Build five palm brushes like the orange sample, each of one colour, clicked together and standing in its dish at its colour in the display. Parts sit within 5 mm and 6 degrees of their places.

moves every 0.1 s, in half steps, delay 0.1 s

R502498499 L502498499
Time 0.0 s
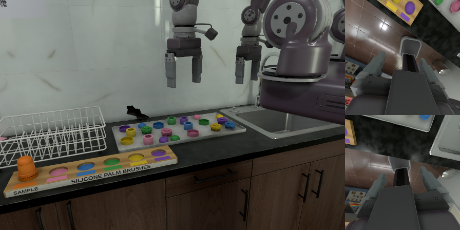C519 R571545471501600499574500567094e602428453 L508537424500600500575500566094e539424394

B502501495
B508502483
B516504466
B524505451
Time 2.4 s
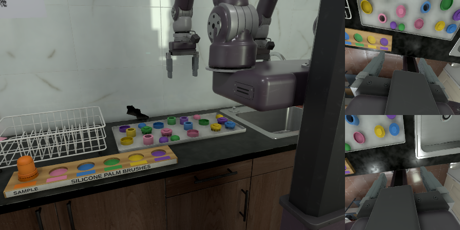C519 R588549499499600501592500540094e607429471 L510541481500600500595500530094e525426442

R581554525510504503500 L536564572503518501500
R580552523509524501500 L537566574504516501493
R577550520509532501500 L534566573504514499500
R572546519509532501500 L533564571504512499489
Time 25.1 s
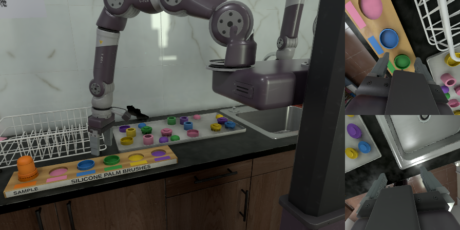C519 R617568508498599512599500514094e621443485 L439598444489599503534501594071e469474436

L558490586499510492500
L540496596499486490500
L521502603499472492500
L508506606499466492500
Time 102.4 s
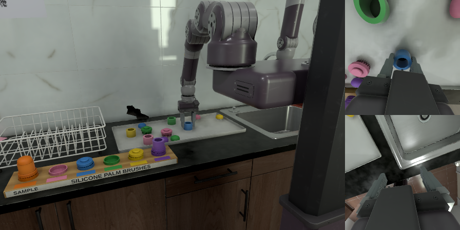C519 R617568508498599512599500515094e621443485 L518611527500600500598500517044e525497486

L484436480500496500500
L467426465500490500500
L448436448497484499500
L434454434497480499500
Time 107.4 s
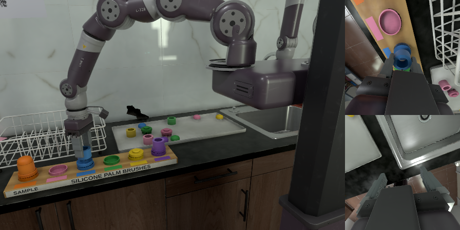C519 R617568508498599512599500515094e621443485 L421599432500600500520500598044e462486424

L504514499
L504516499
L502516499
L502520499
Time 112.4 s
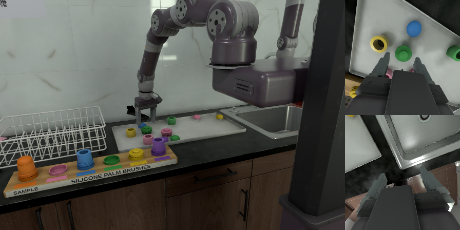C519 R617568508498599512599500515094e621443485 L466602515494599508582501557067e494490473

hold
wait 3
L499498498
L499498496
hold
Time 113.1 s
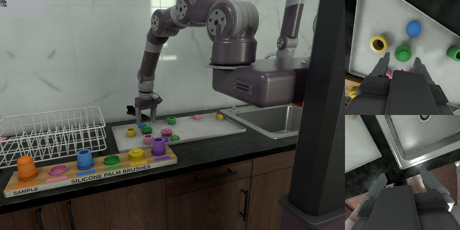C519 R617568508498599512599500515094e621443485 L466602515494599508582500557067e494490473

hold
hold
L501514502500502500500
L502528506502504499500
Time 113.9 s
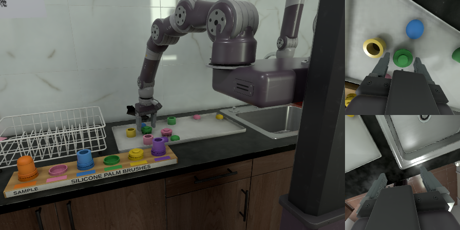C519 R617568508498599512599500515094e621443485 L466609515494599508583500556067e494497473

hold
hold
L502496499500500500481
hold
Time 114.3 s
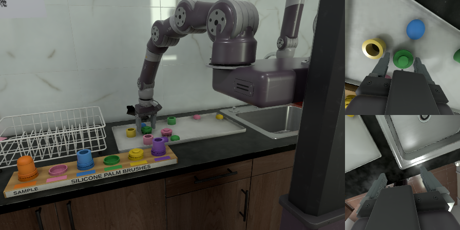C519 R617568508498599512599500515094e621443485 L466610515494599509583500556067e494498473

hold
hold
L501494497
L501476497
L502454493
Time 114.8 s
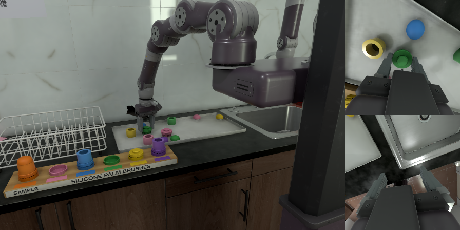C519 R617568508498599512599500515094e621443485 L466609515494599509583500556053e494496473

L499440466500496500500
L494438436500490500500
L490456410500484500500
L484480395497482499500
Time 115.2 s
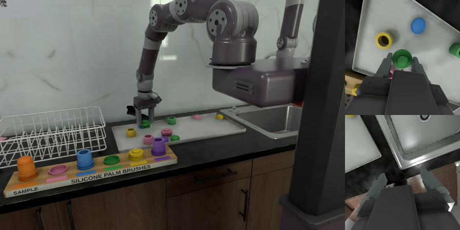C519 R617568508498599512599500515094e621443485 L465598509493599509581500559054e493483470

L478490391497478499500
L474492390500476500500
L468494392500474500500
L463494394497472499500
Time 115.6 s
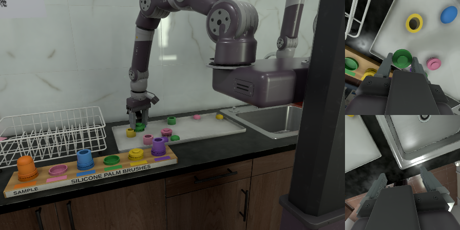C519 R617568508498599512599500515094e621443485 L460595483492599508568499573053e484473457

L455492395497470499500
L447492398498470501500
L442492402498470501500
L440492407498470501500
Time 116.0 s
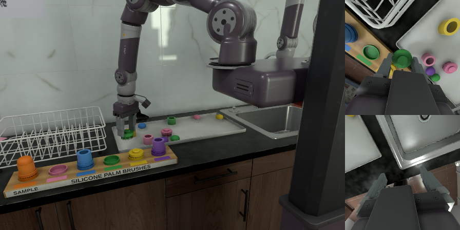C519 R617568508498599512599500515094e621443485 L451593464491599506553499585053e477471446

L440496413498472501500
L443502423498474501500
L461508448501484502500
L484516474501492502500
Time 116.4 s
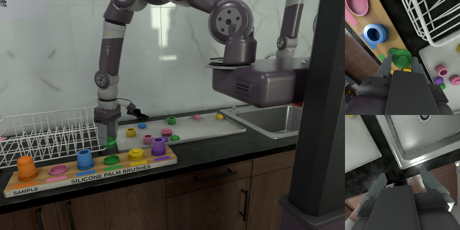C519 R617568508498599512599500515094e621443485 L437593446491599504534500594053e470472433

L497514491
L501508497
hold
hold
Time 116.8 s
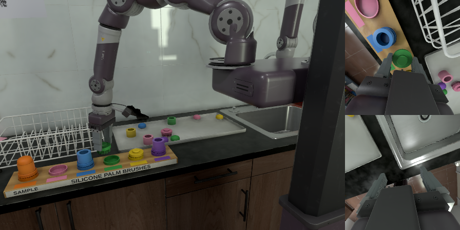C519 R617568508498599512599500515094e621443485 L435596442490599504531500595053e468475431

hold
hold
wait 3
L512500498
L523502494
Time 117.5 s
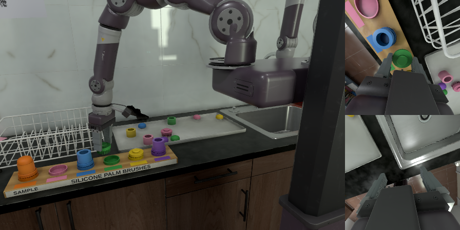C519 R617568508498599512599500515094e621443485 L436597442490599504531500595053e469475431

L528504490
L528508490
L525512491
L517516494
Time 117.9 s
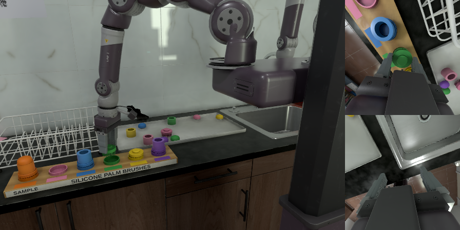C519 R617568508498599512599500515094e621443485 L441598441490599504531500595053e469475431

L509518497
L506518498
L502520499498502501500
L502520499
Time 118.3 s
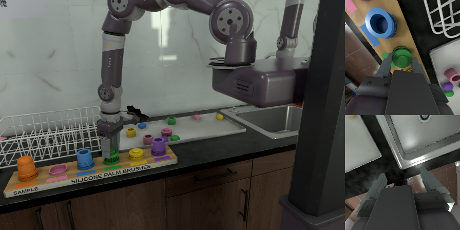C519 R617568508498599512599500515094e621443485 L442603440490599504531500595053e469478431

L501514497500500500500
L503510497
L502504499
hold
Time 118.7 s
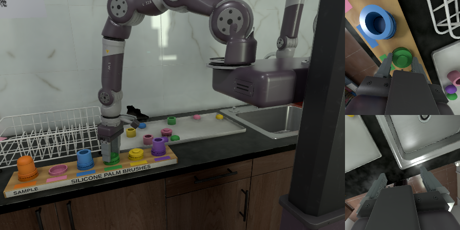C519 R617568508498599512599500515094e621443485 L442606440490599503531500595053e468482431

hold
hold
L500498500
hold
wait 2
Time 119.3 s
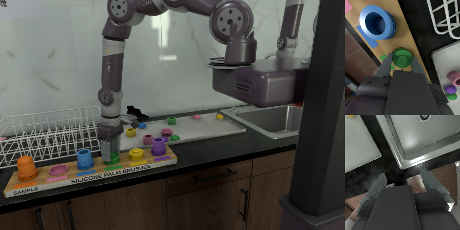C519 R617568508498599512599500515094e621443485 L442606440490599503531500595053e468482431

L502500499500500500514
hold
hold
hold
L503496497
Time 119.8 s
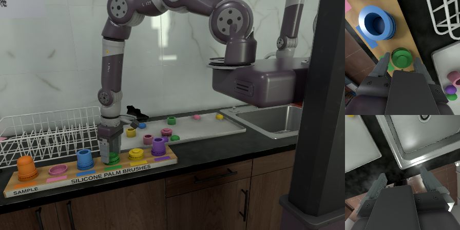C519 R617568508498599512599500515094e621443485 L442606440490599503531500595067e468482432

L504482499
L507464502
L524460526501510502500
L544466559501522504500
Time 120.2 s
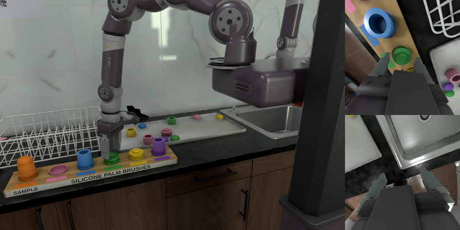C519 R617568508498599512599500515094e621443485 L443601441490599503532500595067e469478432

L558478581501528504500
L564488590501530504500
L566496591501530504500
L568498591503532503500
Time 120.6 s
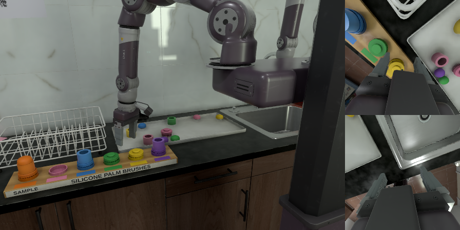C519 R617568508498599512599500515094e621443485 L455597459488599507552500586067e476473443

L568498591503532503500
L568498591503532503500
L569498592503532501500
L569498592503532501500
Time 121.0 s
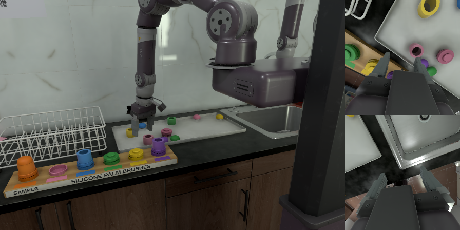C519 R617568508498599512599500515094e621443485 L470597481489599512573500568067e490473460

L569498592503530503500
L571498592505530502500
L567502587503526503500
Re499500504 L562504580503524501500e554522532
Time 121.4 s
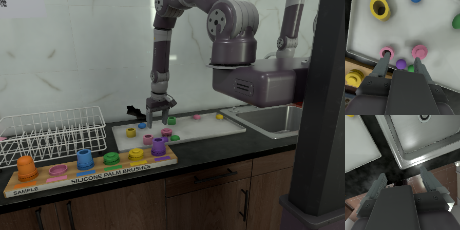C519 R617568508498599512599500515094e621443485 L483597498490598516585500553067e499474468

L548510557503516501500
L527516529504508501500
L510516509
L503512501
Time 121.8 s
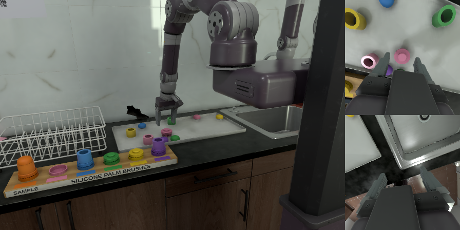C519 R617568508498599512599500515094e621443485 L490600509491598518590500544067e507478473

L502504499500502500500
L502500499
hold
hold
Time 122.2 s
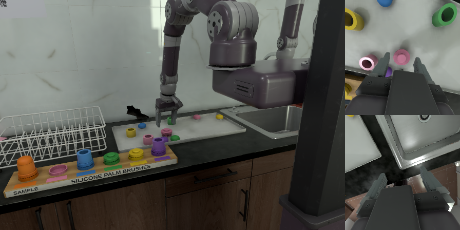C519 R617568508498599512599500515094e621443485 L490601509491598519590500543067e507480474

hold
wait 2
L499498496
hold
hold
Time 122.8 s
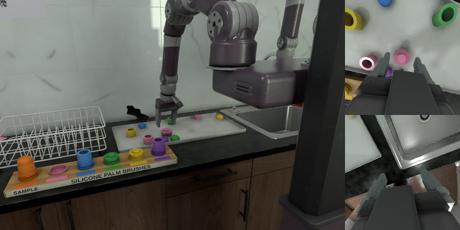C519 R617568508498599512599500515094e621443485 L490601509491598519590500543067e507480474

L501514497
L501528497
L500532500
L500528500
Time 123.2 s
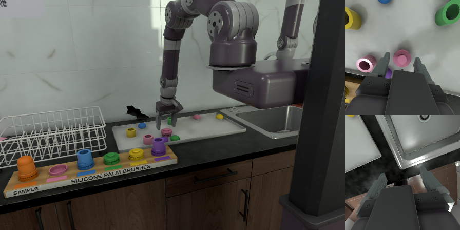C519 R617568508498599512599500515094e621443485 L490607509491598518590500543067e506485475

L499518498
L499508498
hold
hold
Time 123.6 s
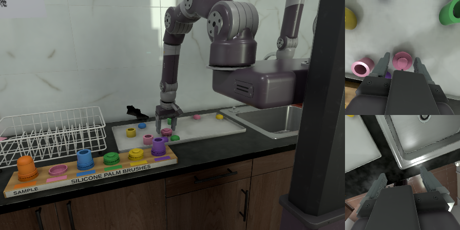C519 R617568508498599512599500515094e621443485 L490610509491598518590500543067e506488475

L501498497500498500482
hold
hold
hold
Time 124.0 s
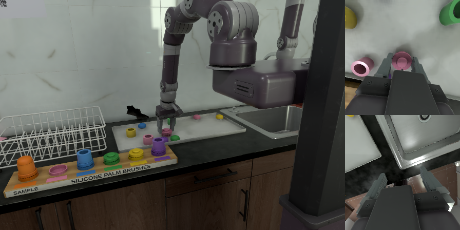C519 R617568508498599512599500515094e621443485 L490610509491598518590500544054e506488475

L499494498
L499476498500500500495
L500456494
L489436476500496500500
Re499500498 L476426456500488500500e478422485
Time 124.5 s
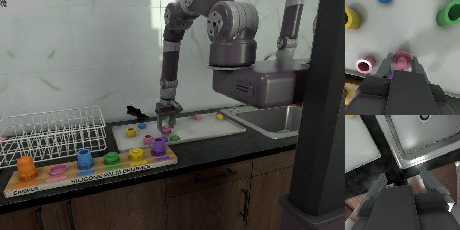C519 R617568508498599512599500515094e621443485 L490605508491598519590500544054e506483474

L462438433500482500500
L451458415500478500500
L445472409500474500500
L438476409498472501500
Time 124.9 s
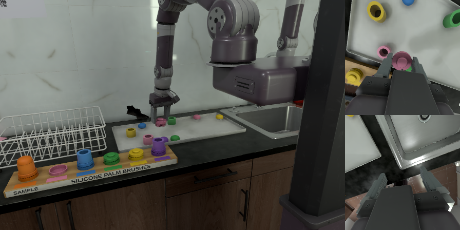C519 R617569508498599512599500514094e621443485 L481591493488598518582500557054e498466465

L438480407497470499500
L436482408498468501500
L435484411500468500500
L431484412500468500500
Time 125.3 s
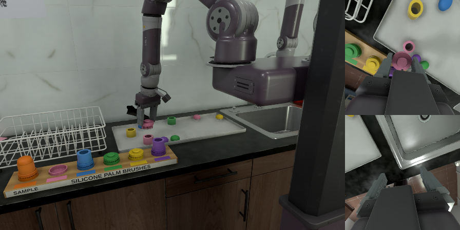C519 R617568508498599512599500515094e621443485 L469587476485598515569500572054e490463456

L426486416498468501500
L423490419498468501500
L420494422500470500500
L415496426501472502500
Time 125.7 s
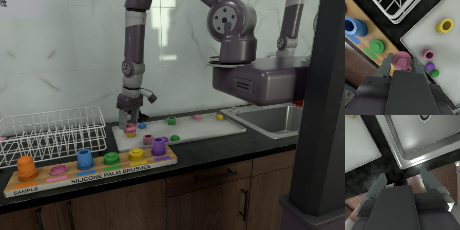C519 R617568508498599512599500515094e621443485 L453584459482598511550500586054e481461442

L410498432501474502500
L408502433500476500500
L408504437500478500500
L407506442499480503500
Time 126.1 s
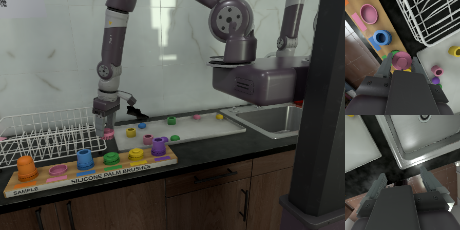C519 R617568508498599512599500515094e621443485 L434584445481598507532500595054e473464431

L405508449499484503500
L405510453501486502500
L404514456501486502500
L405518459499488503500
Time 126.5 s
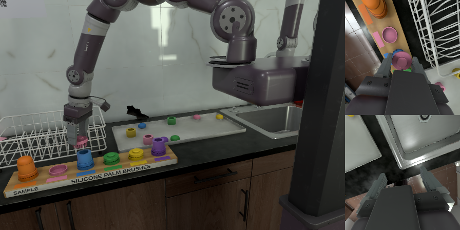C519 R617568508498599512599500515094e621443485 L413587434480598505520499598054e465474423

L413522463499490503500
L425524469499492503500
L453524481501494502500
L481522490
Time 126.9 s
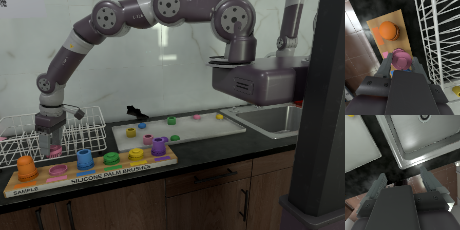C519 R617568508498599512599500515094e621443485 L394592426480598502512500599054e460492418

L496514495
L501508497
hold
hold
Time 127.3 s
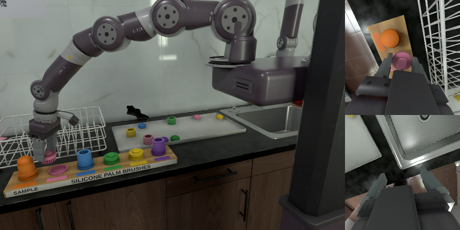C519 R617568508498599512599500515094e621443485 L391596425480598503511500599054e460499417

hold
hold
hold
L504496501
hold
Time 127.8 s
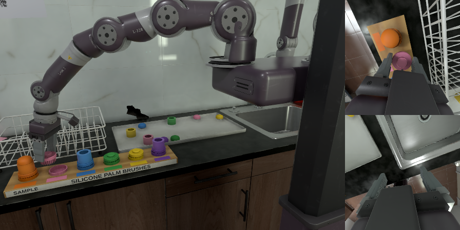C519 R617568508498599512599500515094e621443485 L391596425480598503511500599054e460500417

L504496501
hold
hold
L512498498
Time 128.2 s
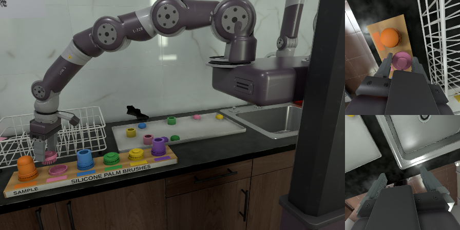C519 R617568508498599512599500515094e621443485 L392596426480598503511500599054e460499417

L522502496
L528504496498500501500
L530508496
L527512497
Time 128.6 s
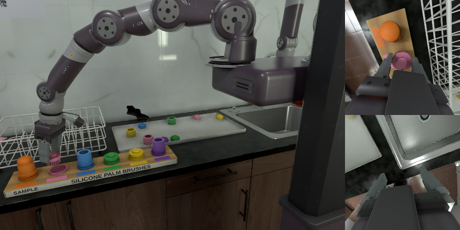C519 R617568508498599512599500515094e621443485 L396597425479598502511500599054e460495417

L520516497
L510518499
L504520499
L502518499
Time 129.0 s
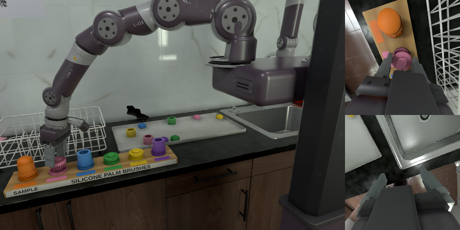C519 R617568508498599512599500515094e621443485 L399602425479598502511500599054e460496418

L502518499
L502516499
L502510499
L504504499
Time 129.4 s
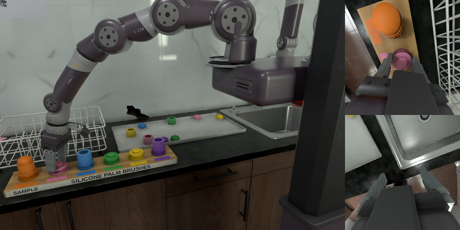C519 R617568508498599512599500515094e621443485 L399606425479598502511501599054e461501418

hold
hold
L502500499500500500514
hold
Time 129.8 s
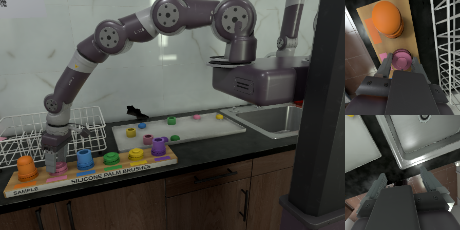C519 R617568508498599512599500515094e621443485 L399606425479598502511500599059e461501417

hold
hold
L504484499
L504462499
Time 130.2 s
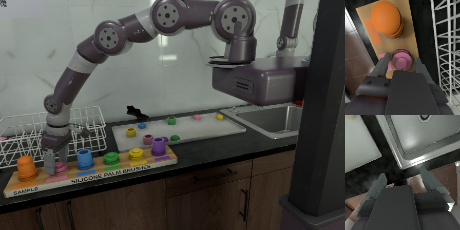C519 R617568508498599512599500515094e621443485 L399606425479598502511500599068e461502418

L504434499
L504406499
L510396509500504500500
L521402531500508500500
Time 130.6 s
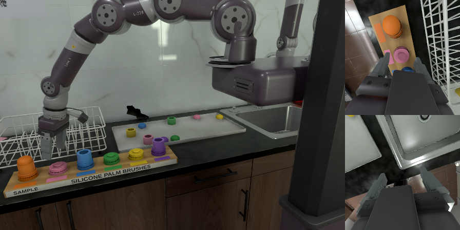C519 R617568508498599512599500515094e621443485 L399590425478598502512500599068e461488417

L533420556500512500500
L544446578501518502500
L552466592501522504500
L555478597501522502500
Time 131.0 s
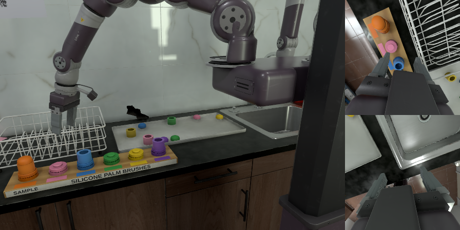C519 R617568508498599512599500515094e621443485 L406576439477597505523501597068e466470424

L554484598503524501497
L554488598503524503500
L555494597503524503496
L556500599503524503500
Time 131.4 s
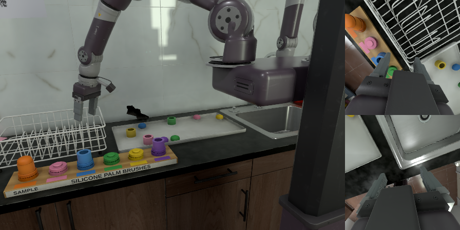C519 R617568508498599512599500515094e621443485 L418573461476596510540501592062e472464435

L556506599503526503500
L556510599503526503500
L556514599503524503496
L554518598503524503500
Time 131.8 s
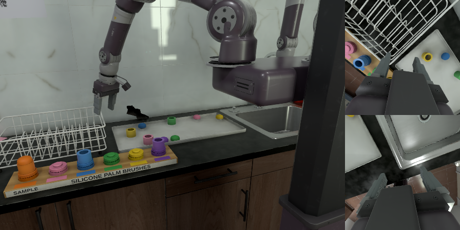C519 R617568508498599512599500515094e621443485 L429575483476596516556501583058e479464447

L554524598503524501497
L554530598503524501500
L554534593505522502500
L554538593505520502500
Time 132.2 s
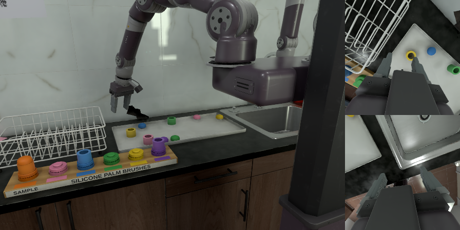C519 R617568508498599512599500515094e621443485 L441581504477595521570501571055e485471459

L552542592505520502500
L551546590505520502500
L547548585505518502500
L544552578505516502500
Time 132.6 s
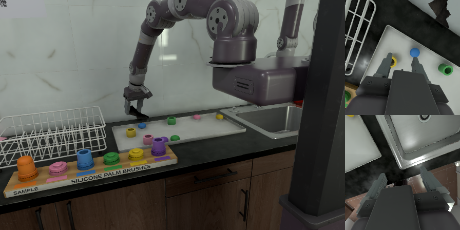C519 R617568508498599512599500515094e621443485 L453592526479594527581501559055e493487471

L533548558504512501500
L519536529503506501500
L508524510
L503514501
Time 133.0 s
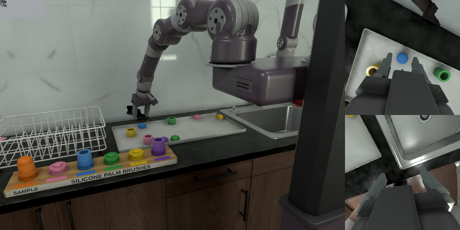C519 R617568508498599512599500515094e621443485 L457600535480593529584501555055e496497474

hold
L501500497
hold
hold
hold
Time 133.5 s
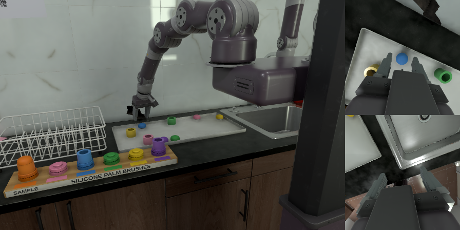C519 R617568508498599512599500515094e621443485 L457602535480593530584500555055e496500474

hold
hold
L499498498500502500500
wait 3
L502512499
